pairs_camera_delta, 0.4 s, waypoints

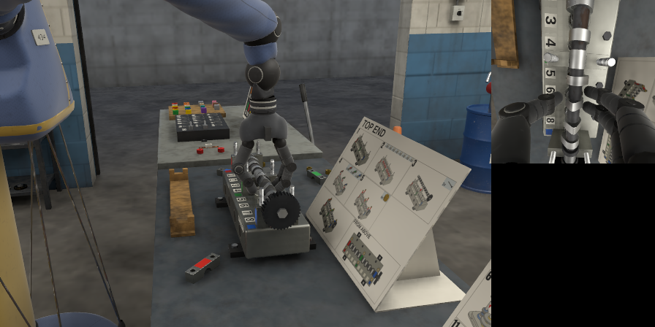R 45 51 1050, 3 95 32, 98 -8 16, 36, tips 0 -30 176, 15 28 178, -15 28 178. Base. Camera 513, -2 -95 -31

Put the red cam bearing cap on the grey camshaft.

position x=-2 y=-15 z=-7 rotation rx=+0.0 ry=-1.4 rz=-0.4 grip=+4 thumb thumb_x=+0 thumb_y=-5 thumb_z=+0 index index_x=+0 index_y=+5 index_z=+0 middle middle_x=+0 middle_y=+5 middle_z=+0
